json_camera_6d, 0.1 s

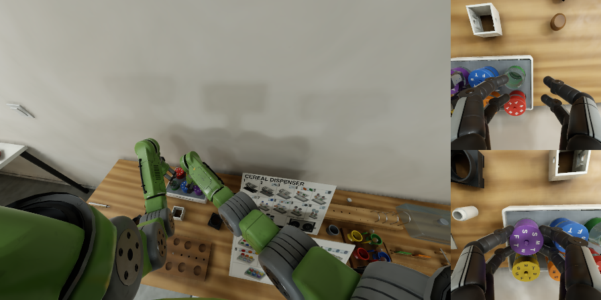R -149 210 842, 0 64 77, -98 -15 12, 38, tips 20 -26 145, 18 29 145, -18 28 145, -18 -26 146. L -329 156 829, 1 64 77, -97 -19 17, 57, tips 18 36 146, 18 -36 146, -18 -36 146, -18 36 147. Base. Camera 881, 0 -64 -77
{"right": {"position": [-0.149, 0.210, 0.842], "rotation": [-0.193, 0.756, -0.625, -0.981, -0.151, 0.120], "gripper": 0.038, "thumb": [0.020, -0.026, 0.145], "index": [0.018, 0.029, 0.145], "middle": [-0.018, 0.028, 0.145], "ring": [-0.018, -0.026, 0.146]}, "left": {"position": [-0.329, 0.156, 0.829], "rotation": [-0.256, 0.741, -0.621, -0.967, -0.193, 0.168], "gripper": 0.057, "thumb": [0.018, 0.036, 0.146], "index": [0.018, -0.036, 0.146], "middle": [-0.018, -0.036, 0.146], "ring": [-0.018, 0.036, 0.147]}, "base": [0.000, 0.000, 0.000]}

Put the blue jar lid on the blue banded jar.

{"right": {"position": [-0.149, 0.211, 0.843], "rotation": [-0.193, 0.756, -0.625, -0.981, -0.151, 0.121], "gripper": 0.023, "thumb": [0.019, -0.003, 0.136], "index": [0.018, -0.005, 0.131], "middle": [-0.018, -0.005, 0.131], "ring": [-0.018, 0.007, 0.131]}, "left": {"position": [-0.328, 0.156, 0.829], "rotation": [-0.256, 0.741, -0.621, -0.967, -0.193, 0.168], "gripper": 0.057, "thumb": [0.018, 0.038, 0.146], "index": [0.018, -0.038, 0.146], "middle": [-0.018, -0.037, 0.146], "ring": [-0.018, 0.037, 0.146]}, "base": [0.000, 0.000, 0.000]}
